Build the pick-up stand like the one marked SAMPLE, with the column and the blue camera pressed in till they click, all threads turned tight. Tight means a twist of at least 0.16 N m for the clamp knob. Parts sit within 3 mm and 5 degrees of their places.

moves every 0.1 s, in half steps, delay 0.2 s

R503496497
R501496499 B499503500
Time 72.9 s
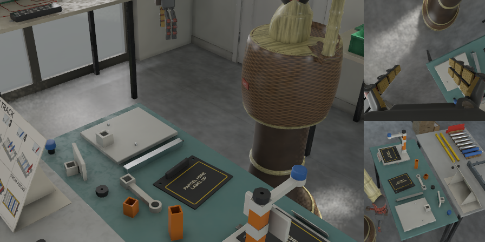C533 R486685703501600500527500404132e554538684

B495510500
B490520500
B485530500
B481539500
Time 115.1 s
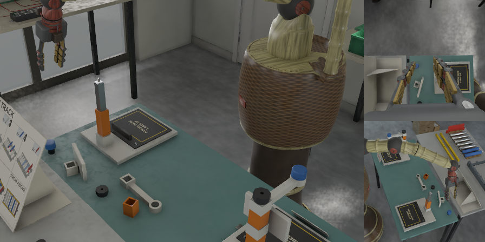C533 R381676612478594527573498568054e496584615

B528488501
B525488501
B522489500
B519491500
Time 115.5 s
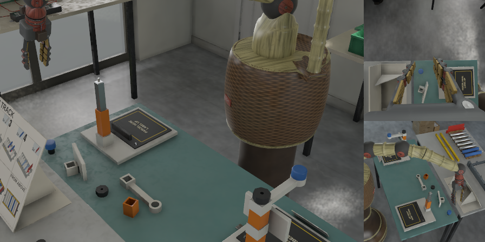C533 R369676613478594526573498568054e484584617

B516493500
B513494500
B509496500
B506498500
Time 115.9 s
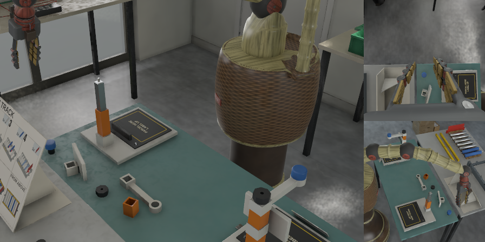C533 R361676615478594526573498568054e477583618

hold
hold
hold
hold
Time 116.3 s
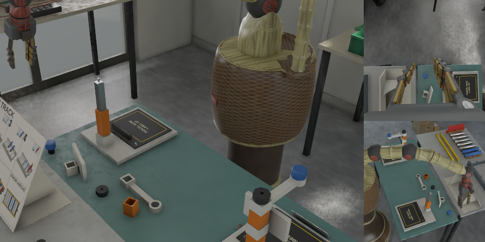C533 R358676615478594526573498568054e475583618

hold
R512502492500502500520
R524510479499504501500
R540530461494516503500
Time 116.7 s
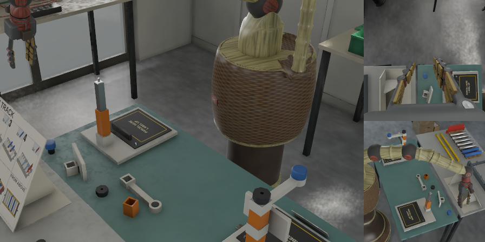C533 R359676615478594527573498568054e475584618

R552554450487530504500
R558572442483548505500
R560578441478562506500
R558578442476572506500
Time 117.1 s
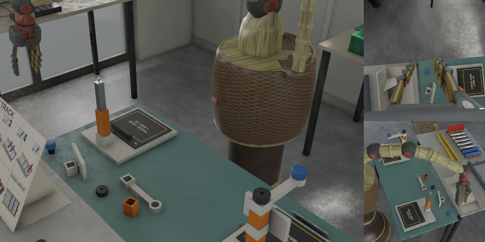C533 R366684606479595524582503557063e477582614

R557578443474574504500
R555576445476574503500
R556576446477574502500
R556578446479574500500
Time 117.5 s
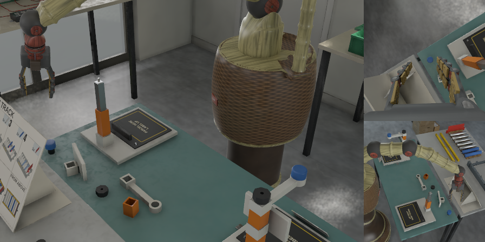C533 R377700594486597518599513510074e478586609

R555576445480574499500
R556578446482574498500
R555578445483574496500
R553580449485574495500
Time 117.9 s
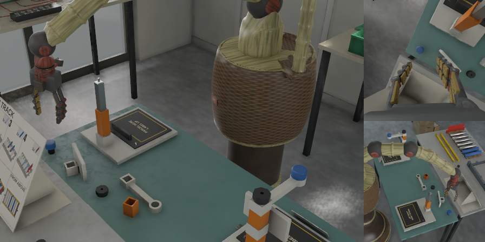C533 R388717582493599511590511458074e478592604

R550582454485572495500
R542576460487562495500
R534568469490548495500
R522552483494530497500
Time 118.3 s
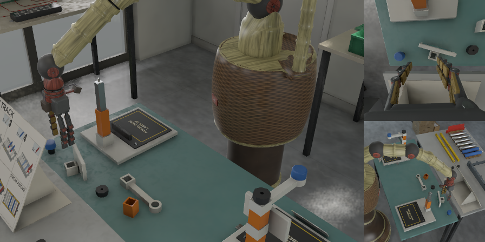C533 R398734572499600503558503419074e477601600

R512536495
R504516499
hold
hold
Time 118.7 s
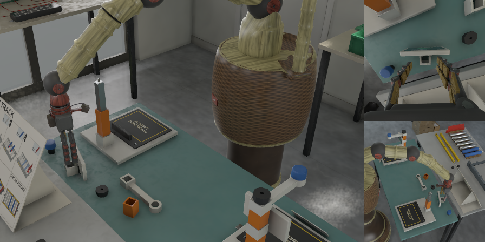C533 R401744568501600501543500409074e476607599

hold
hold
hold
hold
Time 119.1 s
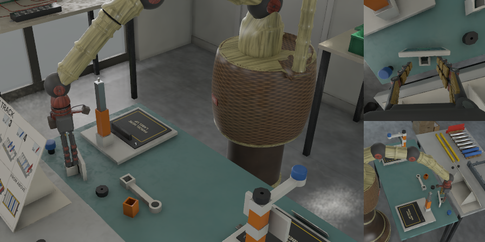C533 R401744568501600500543500410074e476607599

R500496503
R498496504
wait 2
R503496503500502500500
hold
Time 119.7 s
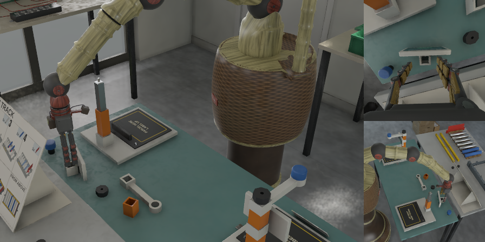C533 R401744568501600500543500410074e476607599

R503498500
R503510500
R503524500
R504540502
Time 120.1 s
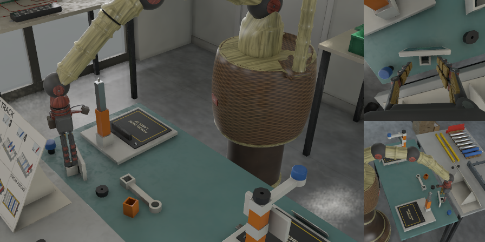C533 R401745568501600500542500409074e476608599

R503546500500500500480
R503542500
R503530500499500501500
R501512501
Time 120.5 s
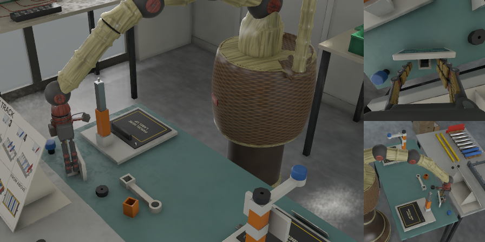C533 R401754567501600501542500409074e475616598

hold
hold
R503498503500500500460
R503498503500500500460
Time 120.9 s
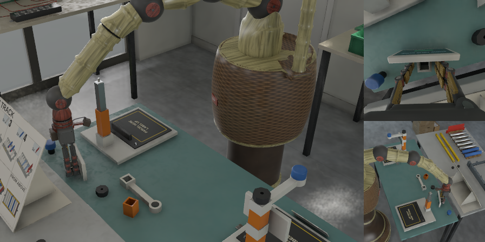C533 R401756567501600500542500409054e475617598

R503496503500500500460
R503496503500500500460
R501496501500500500490
R501496501500500500490
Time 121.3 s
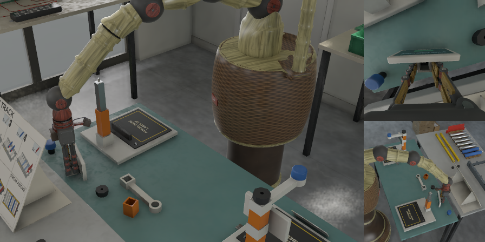C533 R401757567501600500542500409040e475617598

R501492501500500500490
R503478503
R501458501
R501424501
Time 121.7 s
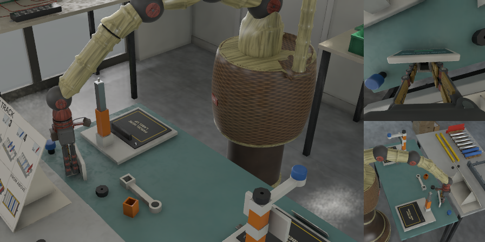C533 R401756567501600500542500409039e475617598

R501398501500498500500
R501382501500496500500
R501378501500494497500
R499376501500492497500
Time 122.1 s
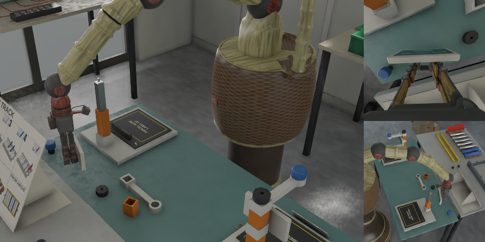C533 R401739567500600500543500410039e478602599

R499376501501490499500
R500376503500490500500
R503376503500490500500
R501376504499490499500
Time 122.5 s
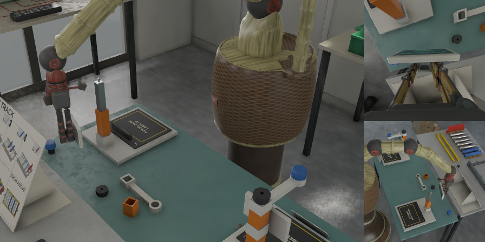C533 R401715567500600500549500413039e482586601

R503376506500490497500
R509380516501490499500
R517382528501490499500
R530394548501490499500
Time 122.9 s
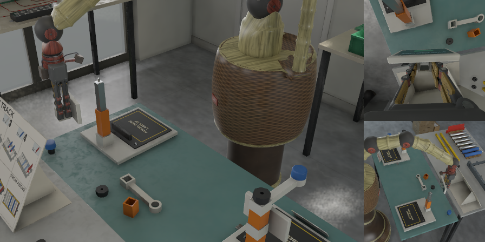C533 R402692568500600500555500416039e488572604

R541408566499490499500
R552436585500490497500
R559458592501490499500
R563478599501490499500
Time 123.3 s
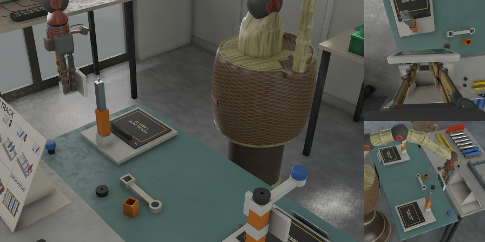C533 R409674579500600499560499420039e498556612

R563492599501490499500
R558506593501492499500
R550518579501494499500
R534526553501496499500
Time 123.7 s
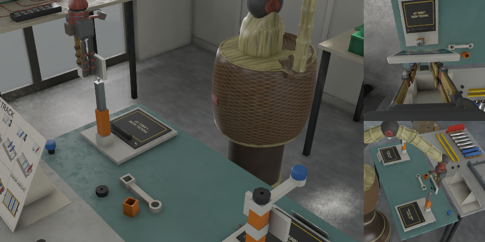C533 R422673598500600499565500424039e508546622

R518526529
R507516510
R503504503
hold
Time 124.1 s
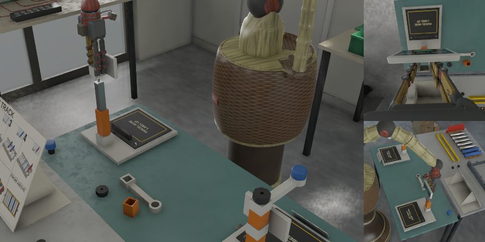C533 R426678605501600500567499426039e509546624

hold
hold
hold
hold
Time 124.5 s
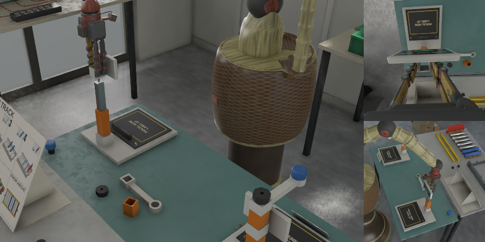C533 R427678605501600500567500426039e509545624

hold
hold
R503506503501498499500
R504516504
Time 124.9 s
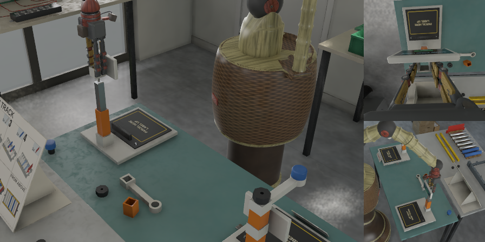C533 R426678605501600500567500426039e509545624

R504524504
R503522503
R503520503
R504516502
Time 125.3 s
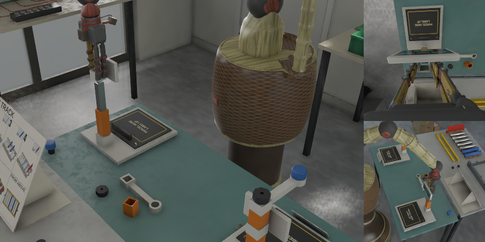C533 R427683605501600501567500426039e507548624

R503516503
R501520501
R503534503
R501546501
